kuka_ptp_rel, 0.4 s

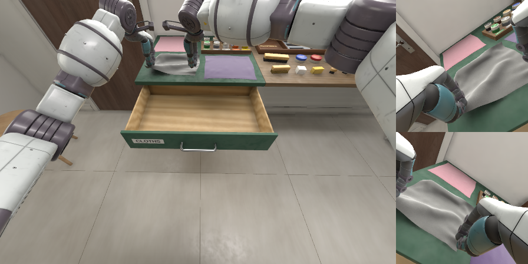R joints 131 17 -99 73 -115 66 -116, 959 44 866, -2 0 -100, 100 -1 -2, 0, tips 21 52 153, 30 67 155, 6 67 154. L joints 96 30 -36 79 38 -85 24, 964 249 864, -2 0 -100, -100 0 2, 0, tips 21 -62 149, 30 -72 153, 6 -65 152. Torso joints 282. Base. Camera 253 1 1223, 62 1 -79, 2 -100 0

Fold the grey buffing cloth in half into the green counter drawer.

R: PTP_REL {A1 -0.02, A2 -0.03, A3 0.00, A4 -0.07, A5 0.01, A6 -0.02, A7 -0.04}
R: GRIP(36.0)
R: SET_thumb({thumb_x -0.6, thumb_y -26.2, thumb_z 1.2})
R: SET_index({index_x 0.2, index_y 23.5, index_z 1.4})
R: SET_middle({middle_x 0.0, middle_y 21.2, middle_z 0.1})
L: PTP_REL {A1 0.01, A2 -0.02, A3 -0.01, A4 -0.06, A5 0.00, A6 0.03, A7 -0.02}
L: GRIP(29.9)
L: SET_thumb({thumb_x -4.1, thumb_y 53.8, thumb_z 17.5})
L: SET_index({index_x 1.1, index_y -35.3, index_z 9.8})
L: SET_middle({middle_x -0.5, middle_y -24.3, middle_z 5.1})
